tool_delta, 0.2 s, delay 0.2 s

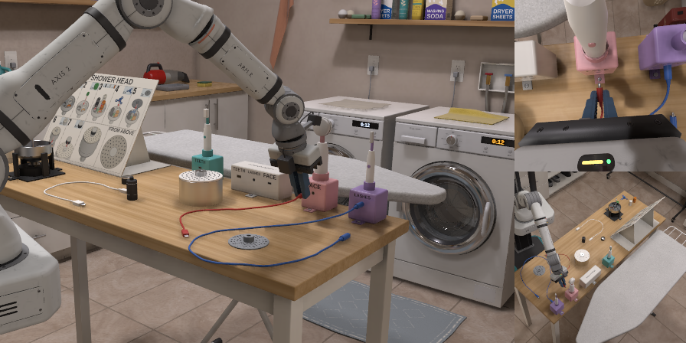R 110 378 1301, 23 93 29, 78 0 -62, 10. Base. Camera 434, 0 25 97, 100 -2 0

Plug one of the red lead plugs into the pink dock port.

R507500508500500500490
